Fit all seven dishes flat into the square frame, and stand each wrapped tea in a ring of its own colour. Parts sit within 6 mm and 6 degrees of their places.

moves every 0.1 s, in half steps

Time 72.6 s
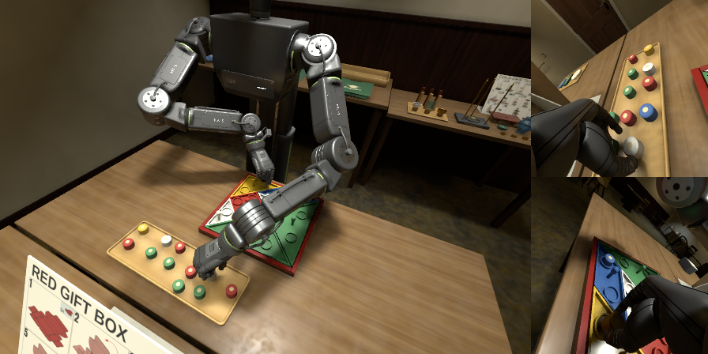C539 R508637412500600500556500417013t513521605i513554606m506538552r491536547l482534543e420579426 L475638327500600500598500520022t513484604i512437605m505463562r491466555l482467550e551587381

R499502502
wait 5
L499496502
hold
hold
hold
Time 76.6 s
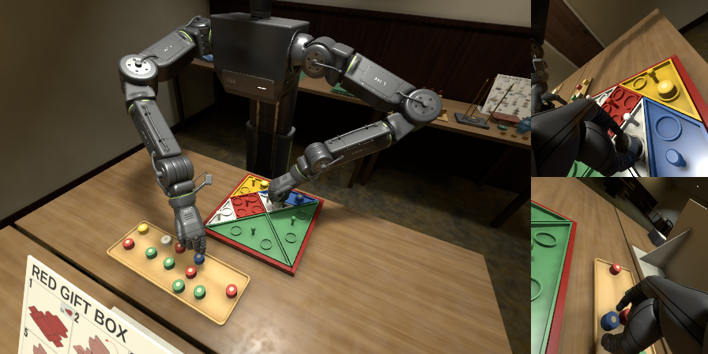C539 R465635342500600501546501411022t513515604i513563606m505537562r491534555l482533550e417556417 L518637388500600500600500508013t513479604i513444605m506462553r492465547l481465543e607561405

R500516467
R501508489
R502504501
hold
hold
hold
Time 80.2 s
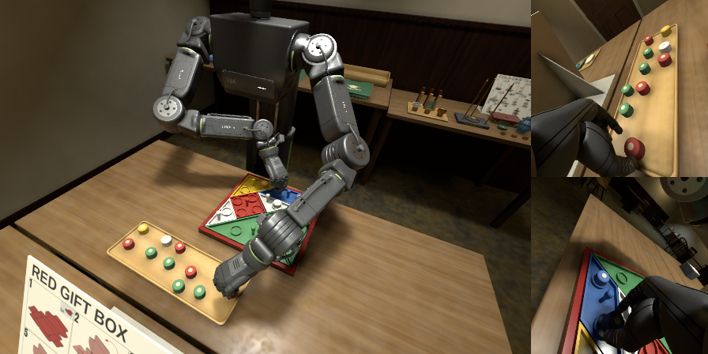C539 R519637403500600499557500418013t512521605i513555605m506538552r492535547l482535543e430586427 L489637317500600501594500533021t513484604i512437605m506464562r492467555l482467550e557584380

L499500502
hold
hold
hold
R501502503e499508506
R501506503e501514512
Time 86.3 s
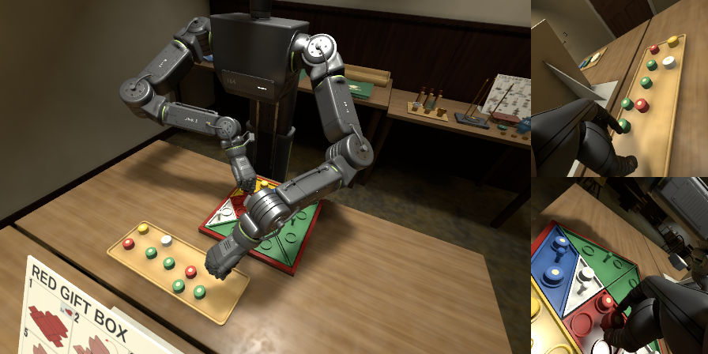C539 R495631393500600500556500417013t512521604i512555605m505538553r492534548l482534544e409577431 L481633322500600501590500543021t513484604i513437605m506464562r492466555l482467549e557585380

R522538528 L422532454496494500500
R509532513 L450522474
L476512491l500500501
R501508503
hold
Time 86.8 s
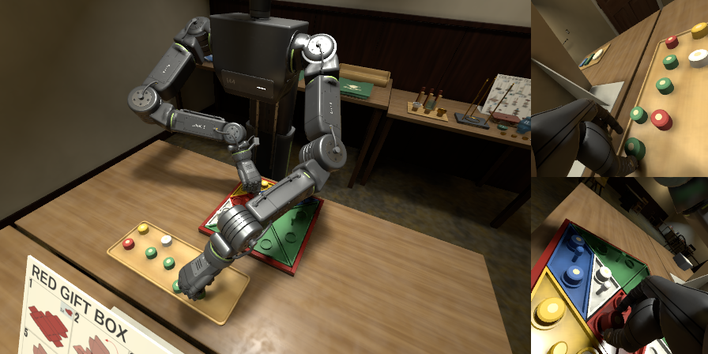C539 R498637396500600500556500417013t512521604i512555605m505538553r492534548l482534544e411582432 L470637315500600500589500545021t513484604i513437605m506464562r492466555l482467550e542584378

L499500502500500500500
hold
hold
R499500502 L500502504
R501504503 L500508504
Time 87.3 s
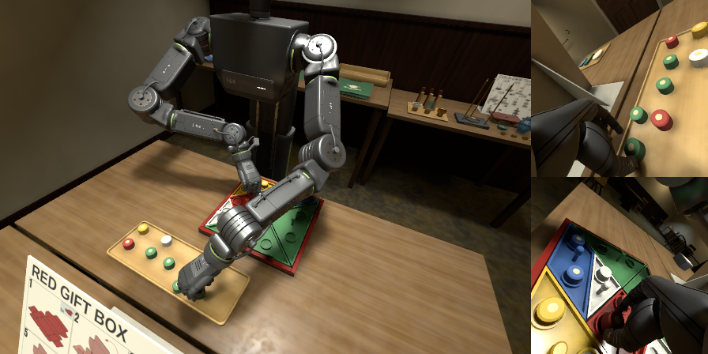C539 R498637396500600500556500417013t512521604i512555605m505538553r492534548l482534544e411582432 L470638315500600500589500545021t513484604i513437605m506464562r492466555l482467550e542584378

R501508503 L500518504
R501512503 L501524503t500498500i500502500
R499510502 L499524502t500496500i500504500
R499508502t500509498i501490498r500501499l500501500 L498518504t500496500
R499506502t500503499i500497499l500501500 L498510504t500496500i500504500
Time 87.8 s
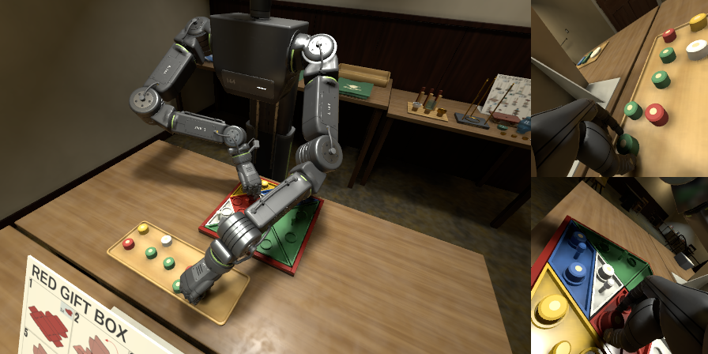C539 R498639396500600500556500417013t512521604i512555605m505538553r492535548l482534543e412583433 L470642315500600500589500545017t513482604i513440605m506464562r492466555l482467550e540586379

Rt500499500i500501500r500499500l500499500 Lt500496500i500504500
Rt500499500i500501500r500499501l500499500 L501498503i500504500
R499494502t500498500i500502500 L503492504t500499500i500501500
R496478500t500498500i500502500e494480488 L513474510t500495499i500506499m500500499r500500499l501500499
R489458495500502500500t500495500i500506500m500500501r500500501l500500501e489472486 L529456523t501490497i501510497m500500497r500500497l501500498
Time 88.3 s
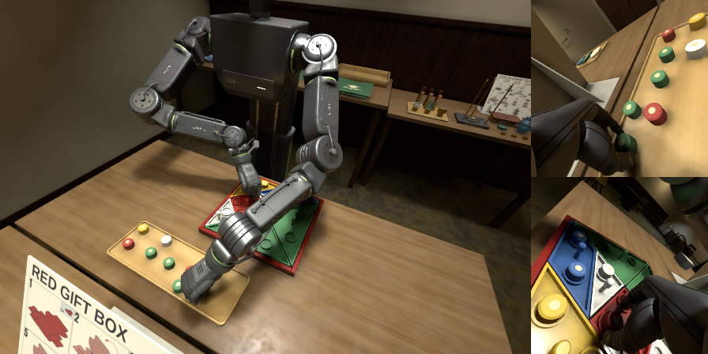C539 R497639396500600500556500417017t512519604i512558606m505538553r492534548l482534543e412582433 L470642316500600500589500545013t513479604i513443606m506464562r492466555l482467550e541586379

R472452480500506500500t500496500m500499504r500500503l501499502e476466491 L556448545t501489497i502511497
R448458460500512500500m500498506r500499503l501499504e465464499 L584450565t501488497i502512497m500500497l500500498e626496520
R419474437500516500500m500499506r500499503e454462509 L608466580m500500497r500500498l500500498
R396488421500520500500m500500505r500500502e448462515 L620484588r500500498
R383496411500522500500r500500502l500500501e451464519 L624496592m500500497r500500498l501500498
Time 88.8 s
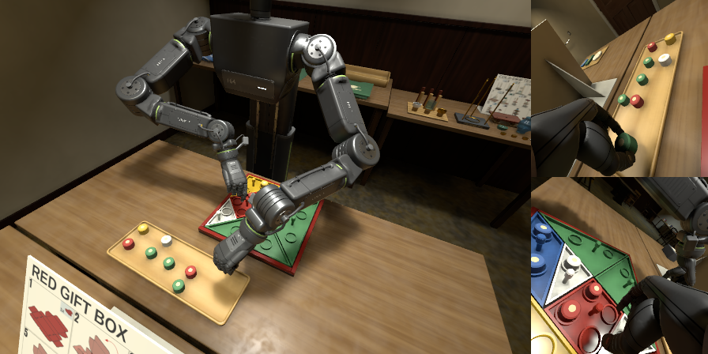C539 R484631385500600500548500412022t512515604i512564606m505536560r492533552l482532547e403574433 L489633329500600499589501545012t513478604i514444605m506464557r492467551l482467547e569585385

R377498408500522500500r500500502l500500502e459466516 L626498593
R377498408499522502500m500500501e467470513 L625498595m500500497r500500498l500500498
R376498408497522501500r500500502e475470506 L625500595
R377506408497524501500l500500501e487478500 L615504588
R381512410498524499500e495484496 L601510577m500499499r500499499l500499499
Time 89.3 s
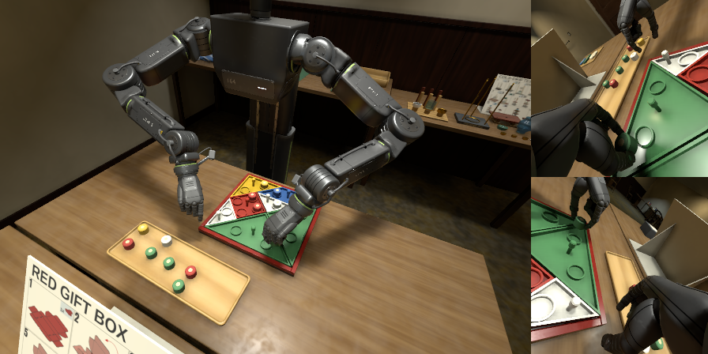C539 R457632364500600500532500405023t512515604i512564606m505536562r492533555l482532549e396567435 L517634349499600499589501545012t513478604i513444605m506464554r492467549l482467544e598570398

R396526421500520500500e509498491 L575516556
R413532436499516502500e515504487 L547516536
R444528460499512502500 L525512518r499499499l500499499
R470518479
R490508493
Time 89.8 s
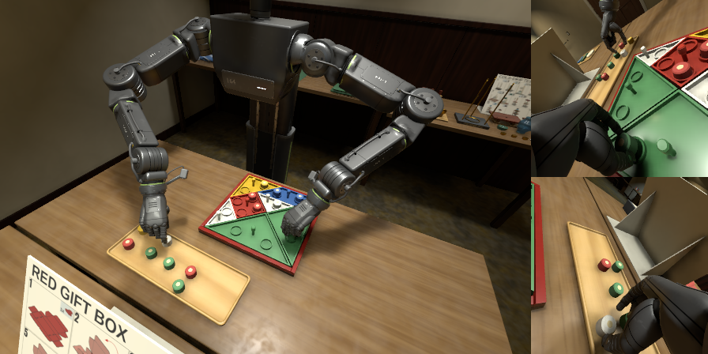C539 R440637351500600501521501402023t512515604i512564606m505536562r492533555l482532550e398567434 L528637357500600500589500545012t513478604i513444605m506463553r491465548l482465543e605560402

hold
Lm500499500r500499499
hold
hold
R498504504 L498502504
R498510504498500499500 L498504504
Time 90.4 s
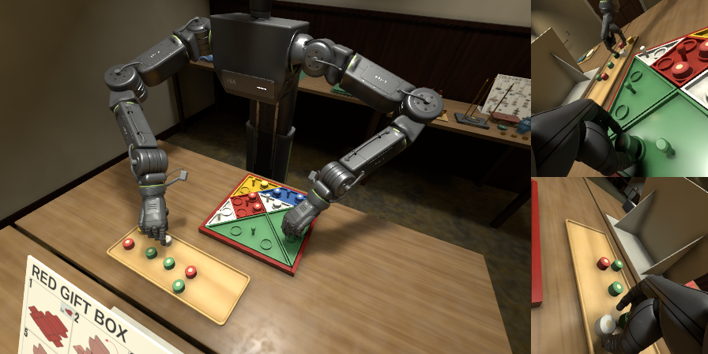C539 R439638350500600501521501402023t512515604i512564606m505536562r492533555l482532550e398567433 L528637357500600500589500545013t513478604i513444605m506462553r491464547l482465543e605560402

R498518504 L500508504
R498524504t500503500i500495500 L501512503
R498524504t500505500i500493500 L501512503
R499518502i500493499 L499510502t501491498i501509498
R499510502t500505500i500492499 Lt500497499i500503499
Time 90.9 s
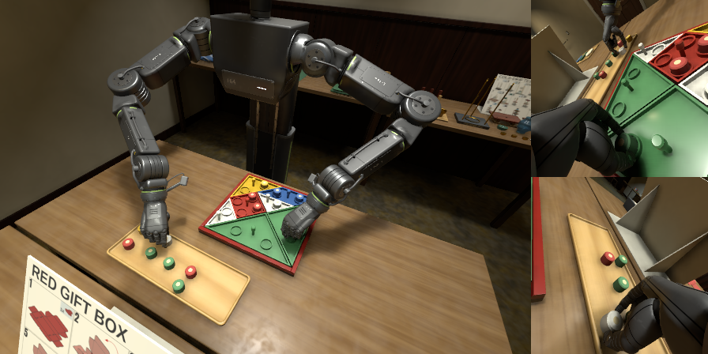C539 R439643350500600500521500402015t512519605i512557605m505536562r492533555l482532550e400570434 L528640357500600500589500545013t513478604i513444605m506462553r491464547l482465543e605562402

Rt500504500 L498502504t500501500i500499500
Rt501501500i501498500 Lt500501500i500499500
R500494504t501506499i501495499m500500499r500501499l500501499 L499496502t500502500i500498500
R506476510t501510497i502490497m500500497r500500498l501500498 L499482502t500502500i500498500
R516454517t501512497i502488496r500500497l501500498 L496468500t500504500i500496500m500500501r500500501l500500501
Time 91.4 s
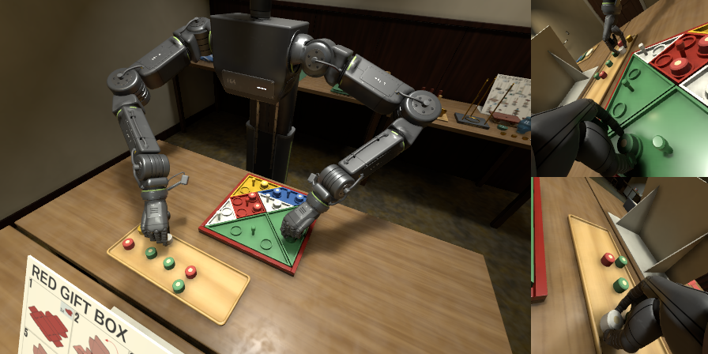C539 R440641351500600500521500402013t513521604i513555605m505536560r492534554l482533549e399570434 L528638357500600500589500545017t513481604i513441605m506462553r491464547l482465543e605562402

R541434535t501513497i502487496m500500497l501500498 L477466493500502500500i500496500m500501504r500502503l500500502
R567428554i501488497m500500497r500500498l500500498e482478505 L453472482m500500505r500501505l500501503
R594444573r500500498l500500498e492492503 L418484468500504500500m499500505r500501503l500501503
R612468586m500500497r500500498l500500498e508510497 L389492454500506500500m499500505r500500502
R620486593e523528493 L369496444500508500500i499500500m500501504r500500502
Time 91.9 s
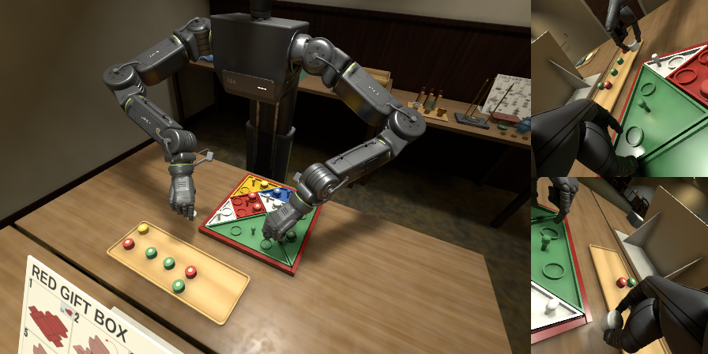C539 R458629365500600499521499402012t512521604i513555605m505537556r492533551l482533546e396568435 L512634350500600501591500542022t513484604i513437605m505463560r492466552l481466547e598572398

R618496592m500500498r500500498l500501498e534536490 L359496442498508499500l501502503
R601508581e538538489 L358498441498508499500r500500502
R582520566m500501498r500501498e537538491 L355498442498508499500m500500501r500500502l501501502
R553534543e530534497 L356500440497508501500l500500501
R526540524 L359504442497506501500r500500502
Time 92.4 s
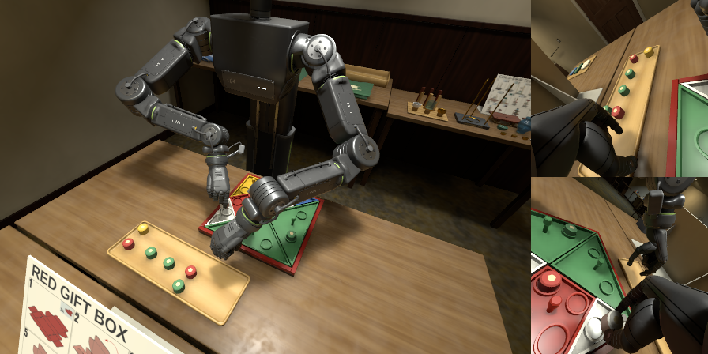C539 R477633379500600500521500402013t512521604i513555605m505537553r492534548l482534544e404576434 L480635336500600501593500536021t513484604i512437605m505463562r492466555l482468550e567587386

R510532511 L374512449497506501500r500500501
R502518505r499501499l500501499 L394516458498506499500
L427514472
L459508485
R501500503 L486504493497500501500
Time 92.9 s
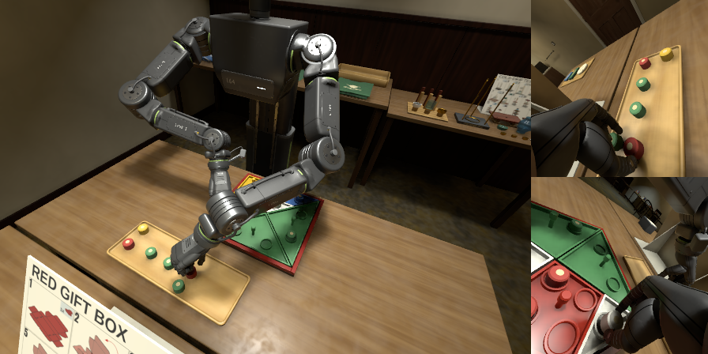C539 R477637380500600500521500402013t512521604i513555605m505537553r491535547l482535543e405578434 L462637328501600501594499533021t513484604i512437605m505463562r492466555l482468550e542587380

L496502498
hold
hold
hold
R499500502
R499504502
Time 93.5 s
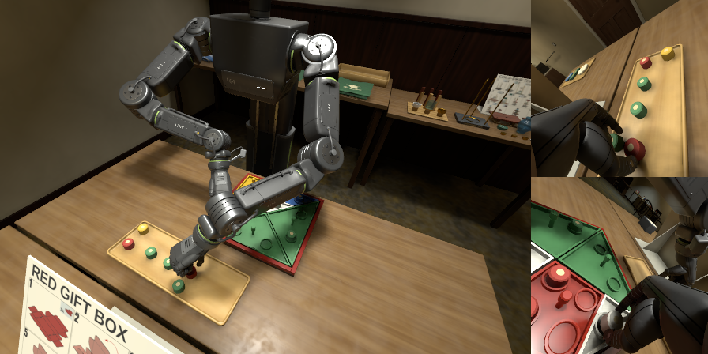C539 R478637380500600500521500402013t512521604i513555605m505537553r491535547l482535543e405579435 L461638328500600500594500533021t513484604i512437605m505463562r492466555l482468550e542587380

R499508502 L501504503
R499510502 L501510503
R500510500 L501518503
R500508500t501509498i502491497r500501500 L501524503t500498500i500503500
R501506503t500503499i500497499 L501524503t500496500i500506500
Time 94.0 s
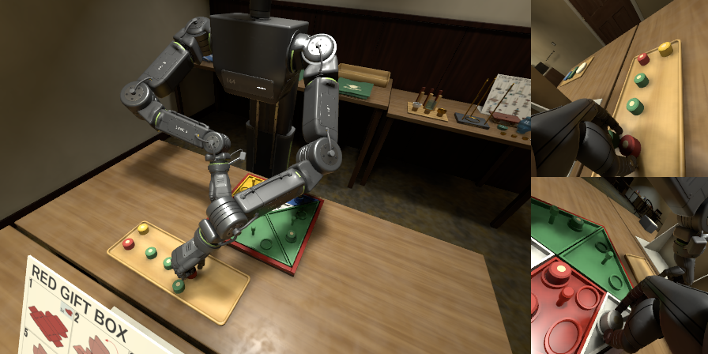C539 R477639379500600500521500402013t512521604i513555605m505537553r491535547l482535543e406580435 L462641328500600500594500533021t513484604i512438605m505463562r492466555l482468550e541588381

Rt500499500i500501500r500499500 L499518502t500496500
Rt500499500i500501500r500499500 Lt500496500i500506500
R499494502t500498500i500502500 Lt500497500i501506500
R499476502t500498500i500502500 Lt500501500i500502499
R494458499t500495500i500506500m500500501r500500501l500500501 L502494505t500496499i501506498m500500499
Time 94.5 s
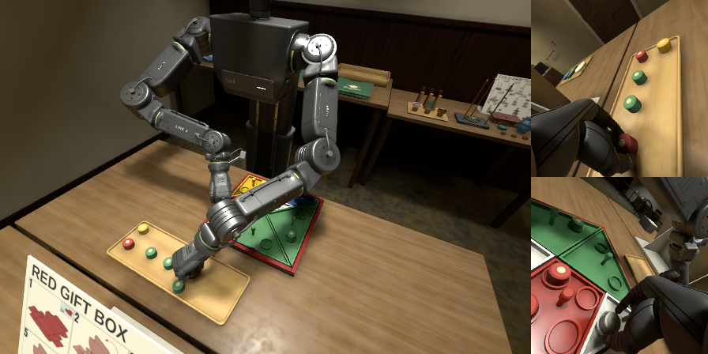C539 R477637379500600500521500402018t512518604i513559605m505537553r492535548l482535543e405579435 L462643328500600500594500533015t513481604i513444605m505463562r492466555l482468550e540589381

R477454493t500497500m500499505l501498502 L507476517498498499500t500490498i501509497m500500497r500500498l501499498
R451460486m500499506r500499505l500498504 L518456533498494499500t501487497i501511497
R417474474m500499506r500499504l500499503e449458518 L533448565500490500500m500500497r500500497
R388486465m500500504e440454529 L551452593500486500500i502511497m500500497l500500498
R366496456m500500503r500500502l500500501e439452535 L563468619502484501500r500500498
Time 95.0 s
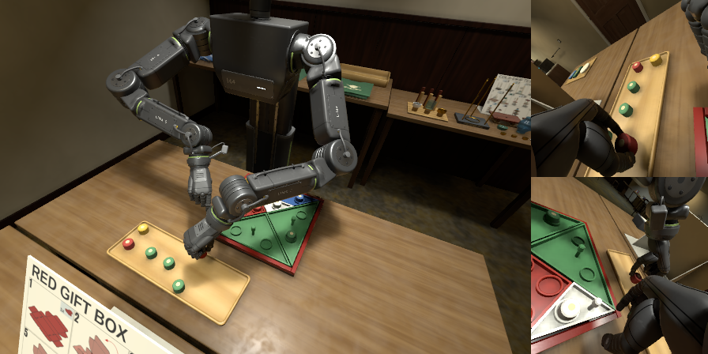C539 R461631374500600500521500402022t512515604i513563605m505536561r492534552l482533547e396572438 L468635340500600499592500540013t513479604i513445605m506463558r492466552l482467547e553590383

R358498454l500500501 L571484631502482501500m500500497r500500498l500500498
R354502453r500500502l501500501 L573494639502482501500
R356506454r500500502l501500501 L573500639502482501500m500500498r500500498l501499498
R364518455l500500501 L571508631503482499500m500500498r500500498
R379528460l500500501 L564514617503484499500
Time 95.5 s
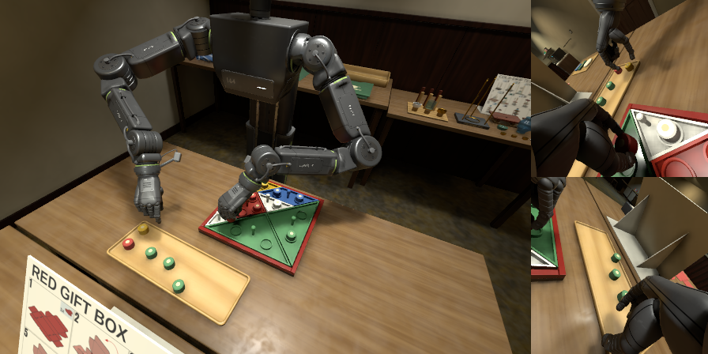C539 R430633363501600500521500402022t512515604i513563605m505536562r492534555l482533548e387563445 L484634369500600499585501552013t513479604i513445605m506463554r492466549l483466544e576593397

R410532470499502502500r500500501l500500502 L548516589503488499500m500499498r500499498l500500498e551500546
R442524481 L532516559501492498500e532498531
R473512492 L516512532e515500514
L507506514500498500500
hold
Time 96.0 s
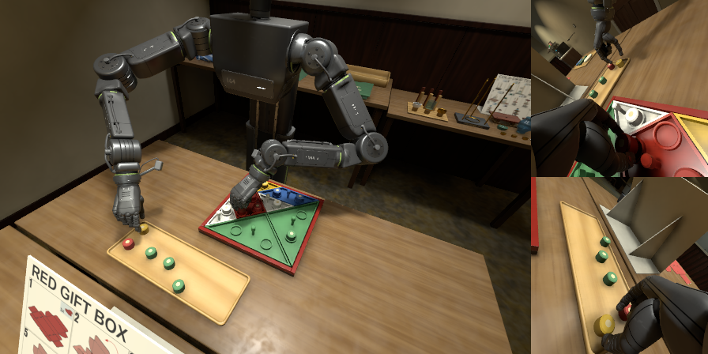C539 R419638359500600500520500402022t512515604i513563605m505536562r492534556l482533550e386563445 L489637379500600499583500556013t513479604i513445605m506462553r492465548l482466543e583594405

Lr500499499l500499500
L502500501
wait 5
R502500501 L501500503
hold
hold
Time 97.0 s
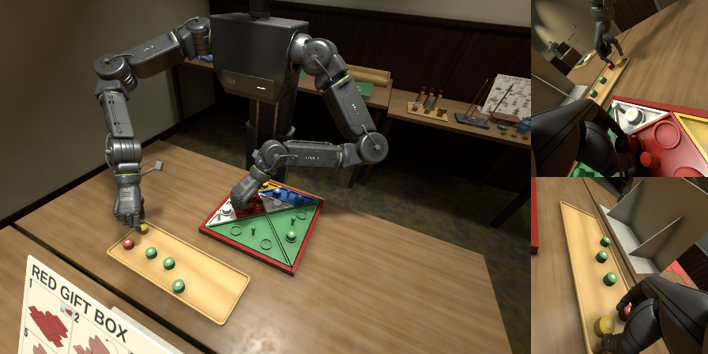C539 R420638359500600500520500402022t512515604i513563605m505536562r492534556l482533550e387563445 L490637379500600500583500556013t513479604i513445605m506462553r492464547l482465543e584593405

Lt502489497
hold
hold
R501504503 L501502503
R500510504 L501504503
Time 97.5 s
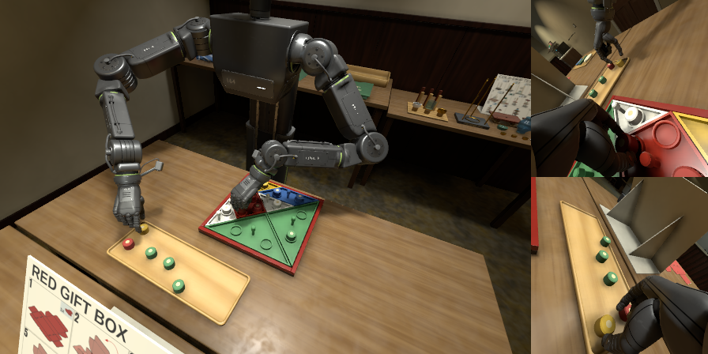C539 R420638359500600500520500402022t512515604i513563605m505536562r492534556l482533550e387563445 L490637379500600500583500556013t514479604i513445605m506462553r492464547l482465543e584593405

R500518504e505504494 L499508502
R499524502t501503500i500497500 L499510502
R499524502t501505500i500495500 L499510502
R501518503i500495500 L501508503t501492498i501508498
R501510503t500504500i500495500 L501506503t500497500i500503500
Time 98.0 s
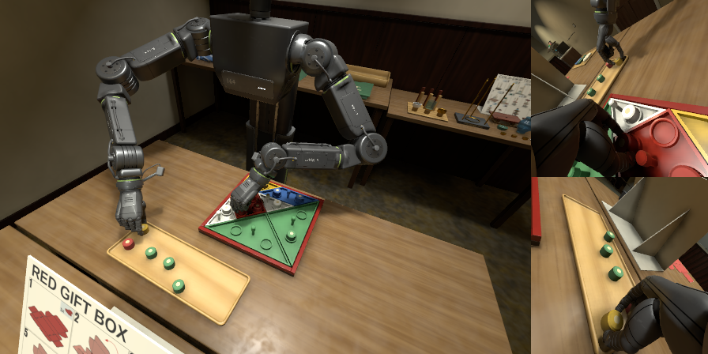C539 R420643360500600500520500402015t513519604i513559605m505536562r492534556l482533550e388565444 L490640379500600500583500556013t514479604i513444605m506462553r492464547l482465543e583594405

Rt500504500i500495500 L501504503t500501500i500499500
Rt500504500i500494500 Lt500501500i500499500
R503494504500498500500t500503499i500496499 L499498502t500502500i500499500
R515474511500494500500t500507498i501492497m500500499r500500498l500500498 L500484500t500502500i500498500
R532454522500490500500t501512497i502488496m500500497l501500498 L500470496t500504500i500496500
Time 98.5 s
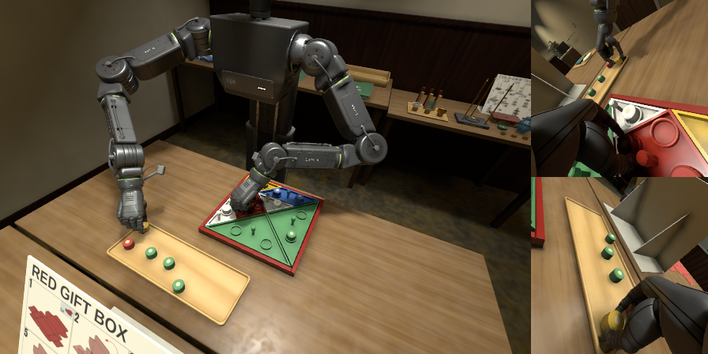C539 R420642360500600500522500402013t513520604i513556605m505536562r492534555l482533550e388565444 L490639379500600500583500556017t513481604i513442605m506462553r492464547l482465543e583594405

R562446543500480500500i502489497r500500497 L498466477t500503500i500495500m500501502r500500501l500500501
R589452560500470500500t501513497m500500497l501500498 L494472448m500501505r500501503l500501503
R612470576500464500500t501512497m500500497r500500498 L487484412
R624486584501460498500i501489497r500500498l500500498e502504501 L476492382t499500500m500500505r500501505l500502504
R631496587501460498500e511512492 L463496369m500500505l500500503
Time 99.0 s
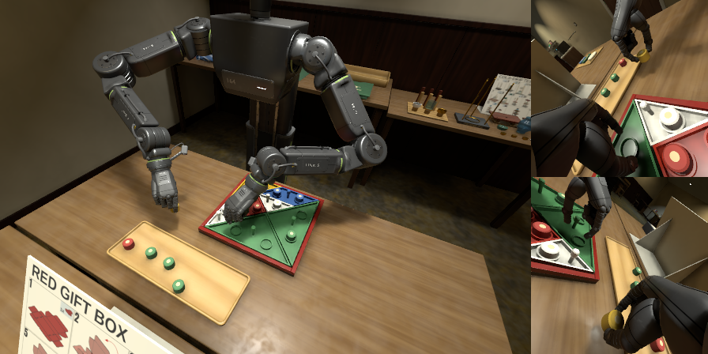C539 R443633375499600499545500411012t513521604i513556605m506536557r492533551l482533546e385562447 L487634362500600500583500556021t513484604i513437605m506463559r492466552l482467547e579592398

R631498587501460498500m500500497r500500498l500500498e517514484 L447496373r500501504
R633500588501460498500e524522478 L429498389r500500502l500500501
R632500590501458498500r500500498l500501498e532524471 L410498406r500500502l501501502
R634500590501458498500e539528465 L388500424
R629502588500460500500m500501499r500501498e548530461 L373502442
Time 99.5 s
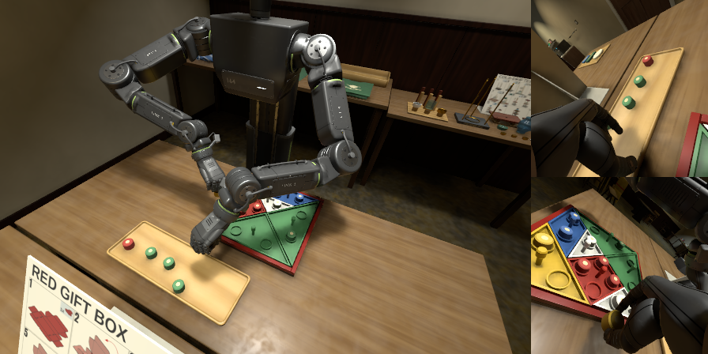C539 R473633394500600499570500429012t513521604i513556605m506536554r492533549l482534544e390567442 L468635339500600501583500556021t512484604i513437605m506463562r492466555l482467550e557592386

R617510580500462500500 L371510459
R600516570501466498500 L380516472
R572516550501476498500 L411516486498500499500
R545512530501484498500 L444510496
R522508515 L475504501
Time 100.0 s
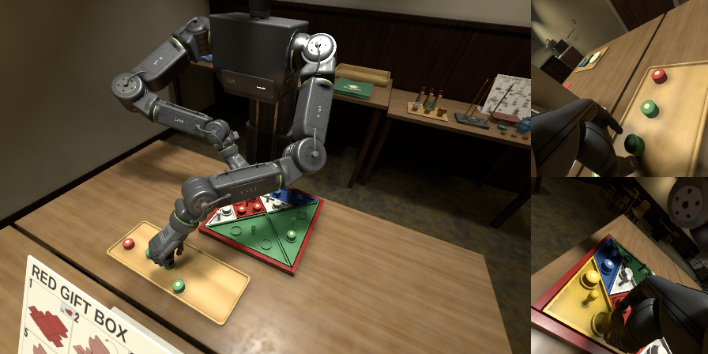C539 R490636405500600500583500444013t513521604i513556605m506537553r492534548l482534544e400574436 L448638333501600501583499556021t512484604i513437605m506463562r492466555l482467550e532590383

hold
Rr499501499l500501499 L499500502
hold
hold
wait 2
R501502503 L501504503
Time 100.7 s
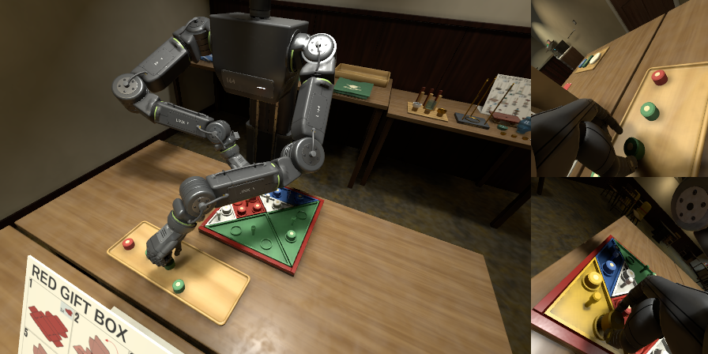C539 R491637406501600500584499445013t513521604i513556605m506537553r491535547l482535543e400574436 L446638333500600500583500556021t512484604i513437605m506463562r492466555l482467550e530590383

R500504504 L501510503
R500508504 L499518502
R501512503 L499522502499500502500t500498500i500503500
R501512503 L499522502t500496500i500505500
R501510503t501509498i501491498r500501500 L501518503i500505500
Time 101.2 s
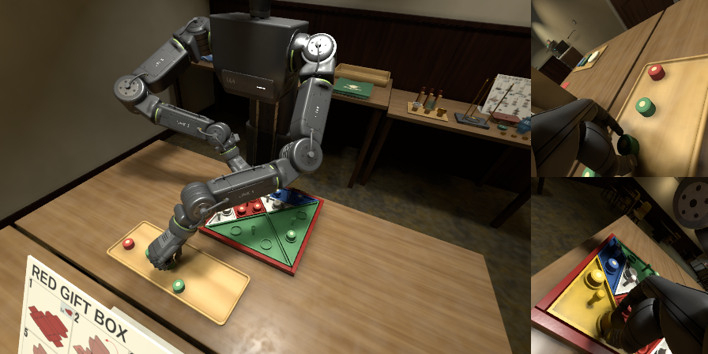C539 R491639406501600500584499445013t513521604i512556605m506537553r491535547l482535543e401576436 L446642333500600500583500556017t513482604i513441605m506463562r492466555l482467550e530591384

Rt500503499i500497499 Lt500496500i500505500
R499504502t500499500i500501500r500499500 Li500505500
Rt500499500i500501500r500499500 Lt500497500i500506500
R500496500t500498500i500502500 L504494502t500498500i500504499
R495476496500502500500t500498500i500502500 L516476508t500493499i501508498m500500499r500500498l500500499
